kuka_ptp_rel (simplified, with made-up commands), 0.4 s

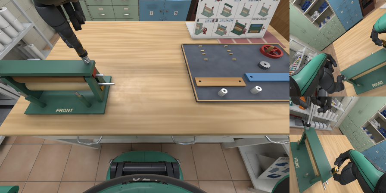R joints 152 4 -107 100 104 -51 62, 423 174 214, 0 0 -100, 81 59 0, 24, tips 11 27 124, 24 65 125, 7 67 126, -10 40 66, -22 39 59. L joints 95 105 -41 127 98 -88 30, 385 381 276, 1 1 -100, -100 -8 -1, 18, tips 17 -24 107, 17 -70 107, 6 -43 74, -10 -40 66, -21 -39 60. Torso joints 157. Base. Head 0 46. Camera 179 0 380, 50 0 -86, 0 -100 0

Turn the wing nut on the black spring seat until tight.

R: PTP_REL {A1 -2.98, A2 -5.18, A3 4.51, A4 -4.32, A5 -5.32, A6 -16.28, A7 20.64}
R: GRIP(9.5)
R: SET_thumb({thumb_x 4.3, thumb_y 2.6, thumb_z 0.0})
R: SET_middle({middle_x -0.9, middle_y -1.5, middle_z -1.1})
L: PTP_REL {A1 -0.04, A2 -0.15, A3 0.08, A4 0.00, A5 -0.07, A6 -0.10, A7 0.10}
